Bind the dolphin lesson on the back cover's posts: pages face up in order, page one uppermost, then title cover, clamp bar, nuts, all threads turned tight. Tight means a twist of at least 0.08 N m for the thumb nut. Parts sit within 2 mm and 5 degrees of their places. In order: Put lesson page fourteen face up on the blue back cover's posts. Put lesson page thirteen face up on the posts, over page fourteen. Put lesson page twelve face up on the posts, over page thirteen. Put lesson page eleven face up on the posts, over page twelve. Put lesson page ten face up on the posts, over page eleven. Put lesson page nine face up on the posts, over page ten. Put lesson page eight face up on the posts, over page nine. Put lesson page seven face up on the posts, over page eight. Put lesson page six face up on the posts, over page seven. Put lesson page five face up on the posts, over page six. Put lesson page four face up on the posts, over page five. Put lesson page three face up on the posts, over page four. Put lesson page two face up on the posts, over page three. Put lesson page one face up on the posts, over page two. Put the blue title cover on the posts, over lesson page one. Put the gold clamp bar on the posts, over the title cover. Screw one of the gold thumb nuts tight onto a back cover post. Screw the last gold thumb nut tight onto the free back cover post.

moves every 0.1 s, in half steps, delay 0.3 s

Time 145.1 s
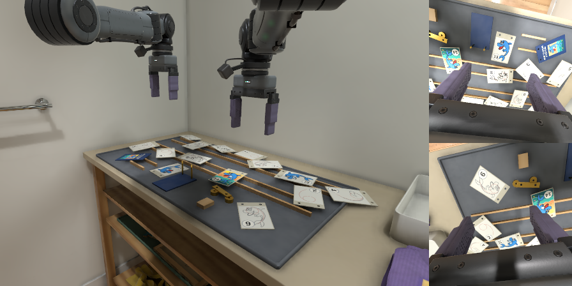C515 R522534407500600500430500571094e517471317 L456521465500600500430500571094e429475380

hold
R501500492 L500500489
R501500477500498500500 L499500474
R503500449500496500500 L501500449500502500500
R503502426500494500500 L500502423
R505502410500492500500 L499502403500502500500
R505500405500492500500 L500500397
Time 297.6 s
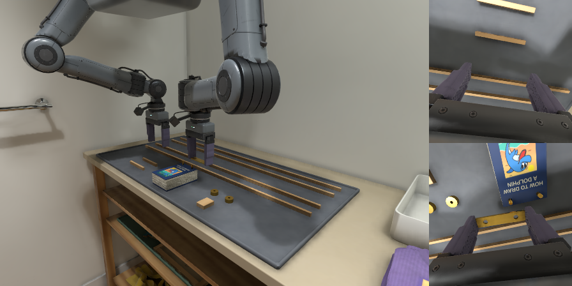C515 R484571454500600499433501574079e511506373 L441571501501600499430501572094e375489445

R498500506
hold
hold
R491500490 L500500500
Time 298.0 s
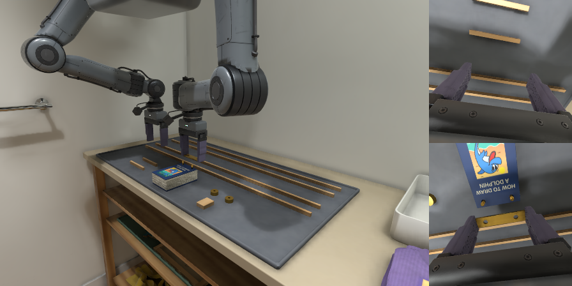C515 R481572460500600500431500572079e509507378 L441571501500600500430500572094e375489445

R481500482
R478502479
R482506480
R490508487
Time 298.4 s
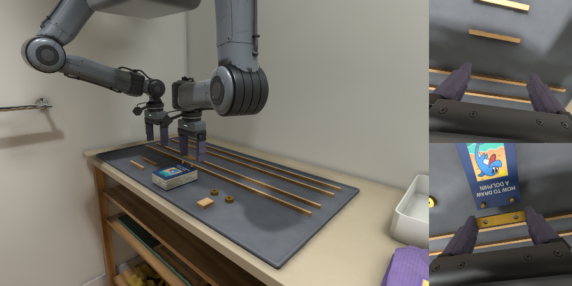C515 R478572458500600500431500572079e510507377 L441571501500600500430500572094e375489445

R495508496
R498510499
R500512500
R500516500
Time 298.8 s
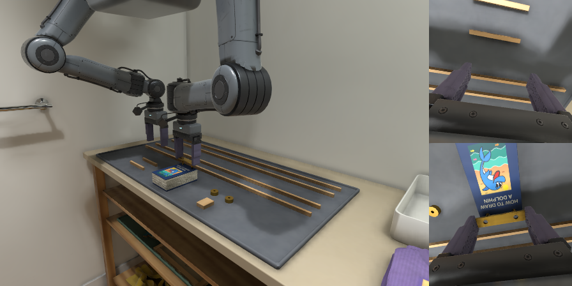C515 R476573455500600500431500572079e510507376 L441571501500600500430500572094e375489445

R500520500
hold
R500506500
hold
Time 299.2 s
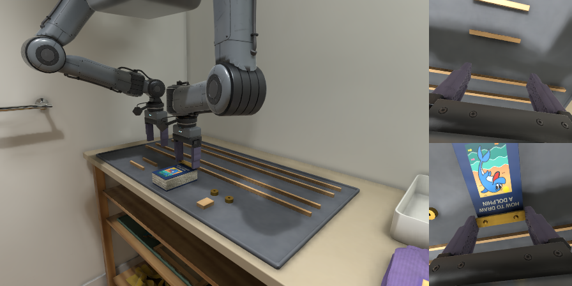C515 R476577455500600500431500572079e507507375 L441571501500600500430500572094e375489445

hold
R500500500
R500496500
R500500500
R501508498
hold
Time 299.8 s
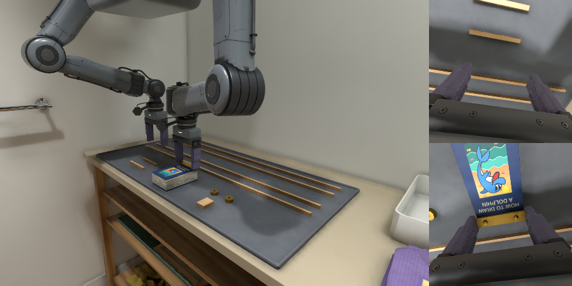C515 R476576455500600500431500572079e507507375 L441571501500600500430500572094e375489445

R500502500
hold
hold
hold
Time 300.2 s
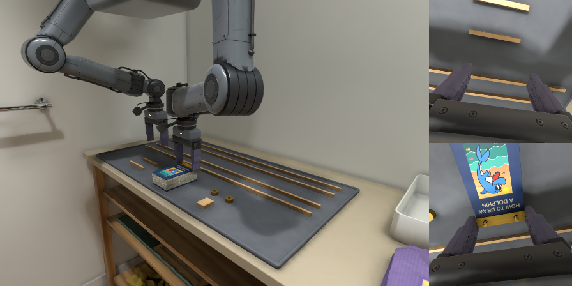C515 R476578455500600500431500572079e507507375 L441571501500600500430500572094e375489445

R500500500500500500510
R500502500500500500508
hold
hold
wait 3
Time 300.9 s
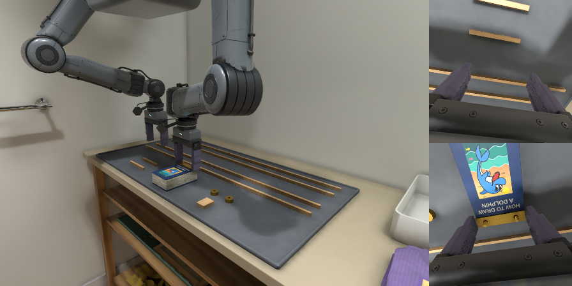C515 R476578455500600500431500572088e506507375 L441571501500600500430500572094e375489445

hold
R500484500 L506500485503500499500
R503468499500496500500 L511500468506500496500
R511468489500472500500 L515500450507500494500e429478577
R520474478500448500500 L523500436508500490500e438482598
R528482468498436499473 L525500424509500488500e459492617
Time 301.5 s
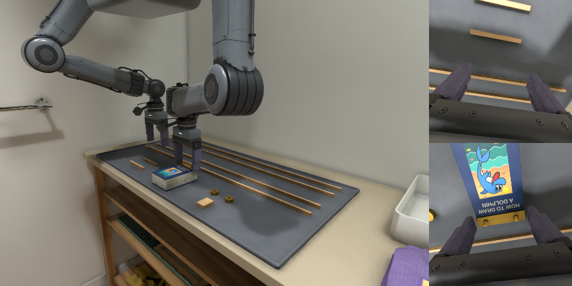C515 R476574455500600500430500571087e509507375 L442571498502600502430500572094e368487451

R528492468498432499500 L522500423508500490500e491510600
R528498468500428500500 L518500421508500490500e520524559
R532500461500420500500 L522500410509500488500e536532512
R535500456500410500500 L525502403511500487500
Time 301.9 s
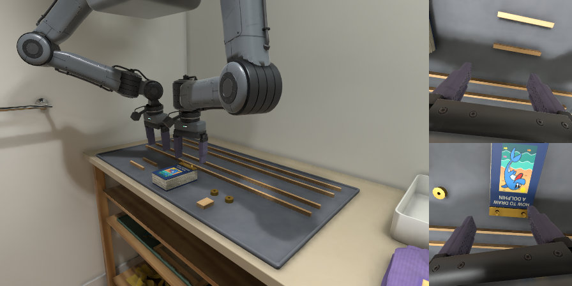C515 R481570450500600500408500539087e515504368 L446571485508599508431500572094e359486474

R535504456500406500500 L527504399513500488500
R536508456500404500500 L527508399513500488500
R536516456500404500500 L527510403511500487500
R536526456500404500500 L528510408511500487500
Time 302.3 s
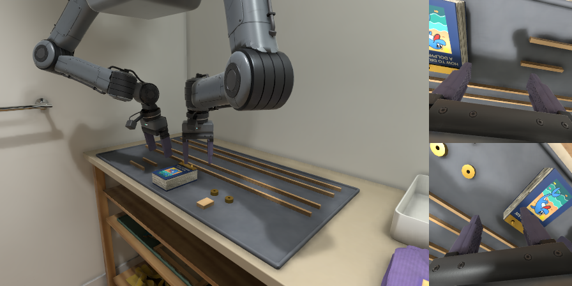C515 R488570442500600500403500475060e515499355 L452572465517597516431500572094e367493469

R536526458500408500500 L521506429510500491500
R535522460500412500500 L514502452505500493500
R527516470500430500500 L507502477501500496500
R518508481500452500500
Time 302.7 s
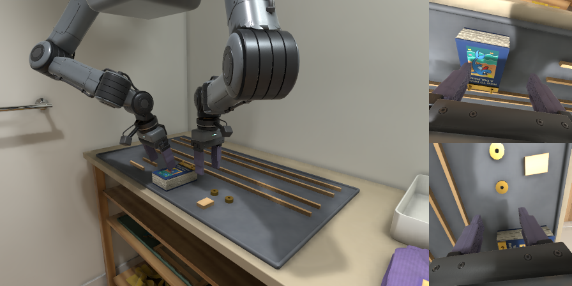C515 R496574432500600500446500416060e515494346 L458574444526593525431500572094e374493454

R508502490500476500500
R501500496500494500500
hold
L500500500
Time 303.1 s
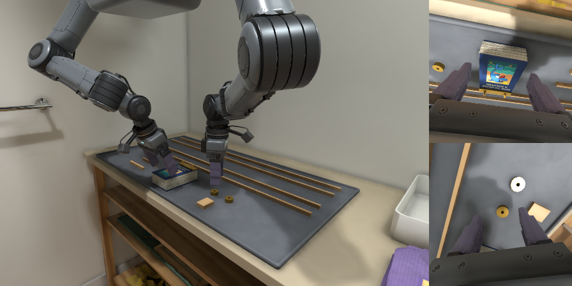C515 R502577426500600500490500400060e520492344 L459574439528592527431500572094e375493452

R499500502500500500478
R495508502 L500510500
R490520503 L500522500
R491528501 L500534500
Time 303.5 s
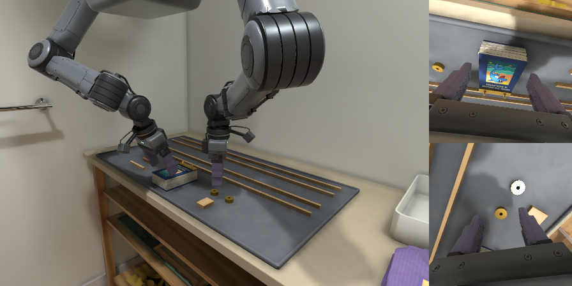C515 R501577426500600500491500400060e520492344 L459574439528592527431500572094e375493452

R492532499 L500540500
R494532500 L500538500
R497528501 L500534500
R499520502e493504506 L500526500
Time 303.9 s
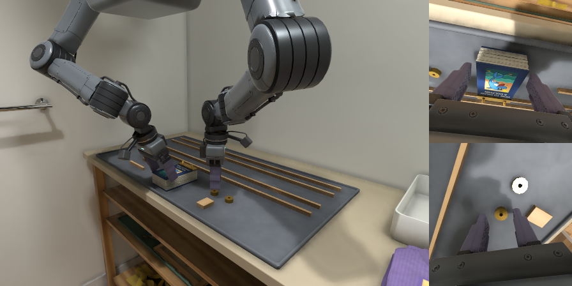C515 R499584426500600500491500400038e524493347 L459582439528592527431500572094e377494453

R500514500e492504503 L500516500
Re499502502
hold
hold
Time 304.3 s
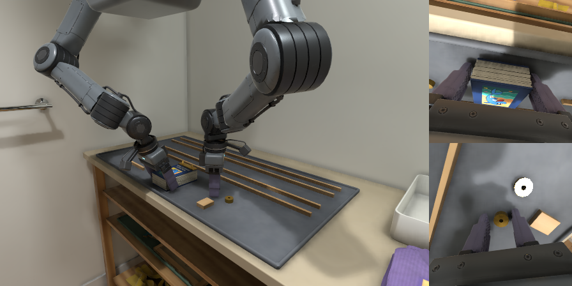C515 R499588426500600500491500400038e524494349 L459587439528592527431500572094e379495453

R500500500500500500478 L500500500500500500477
hold
L500500500
hold
hold
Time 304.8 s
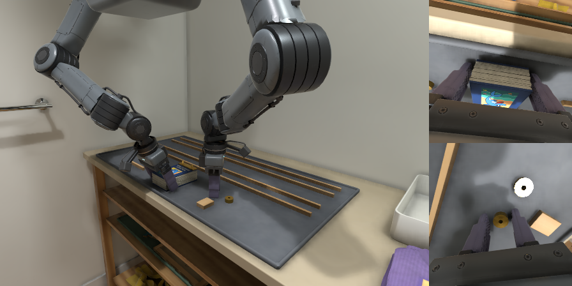C515 R499588426500600500491500400036e524494349 L459587439528592527431500572094e379495453

hold
hold
hold
R500484500
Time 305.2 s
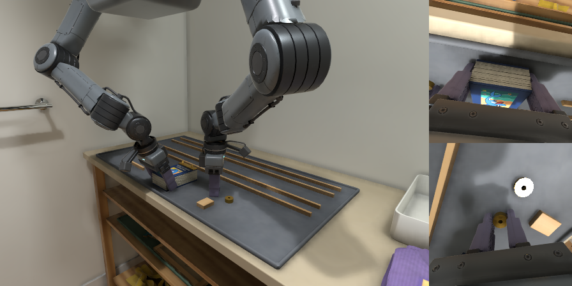C515 R499588426500600500491500400024e524494349 L459587439528592527431500572084e379495453

R500464500
R498438499
R497420501498494499500
R490434513498462499500
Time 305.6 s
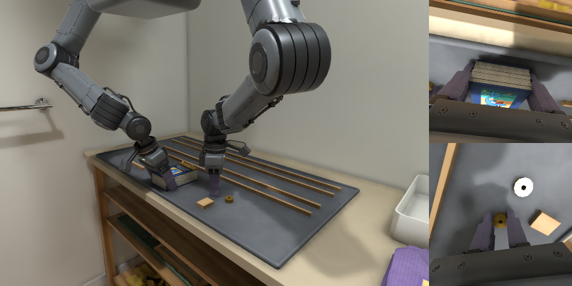C515 R499584426500600501491501400024e524493347 L459587439528592527431500572084e379495453

R482462525500426500500
R479484532500408500500
R477496532499404502500
R477500532499404502500
